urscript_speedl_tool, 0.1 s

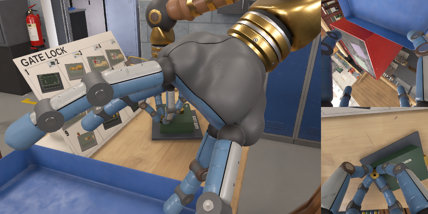R 3 359 709, 0 100 0, 95 0 31, 18, tips 0 -19 177, 19 0 178, 0 18 177, -18 0 177. L -46 184 224, -72 64 -25, 53 75 40, 195, tips 0 110 179, 110 0 179, 0 -110 179, -110 0 179. Base. Camera 1274, -1 42 91, 100 2 0

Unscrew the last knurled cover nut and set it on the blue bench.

speedl(in_tool([0.006, -0.002, 0.001, 0.04, 0.01, -1.63]), a=5) # right
rq_move(252) # right
set_thumb([0.000, 0.000, 0.000]) # right
set_index([0.000, 0.000, 0.000]) # right
set_middle([0.000, 0.000, 0.000]) # right
set_ring([0.000, 0.000, 0.000]) # right
speedl(in_tool([0.000, 0.000, 0.000, 0.00, 0.00, 0.00]), a=5) # left
rq_move(0) # left
set_thumb([0.000, 0.000, 0.000]) # left
set_index([0.000, 0.000, 0.000]) # left
set_middle([0.000, 0.000, 0.000]) # left
set_ring([0.000, 0.000, 0.000]) # left
set_base([0.000, 0.000, 0.00])
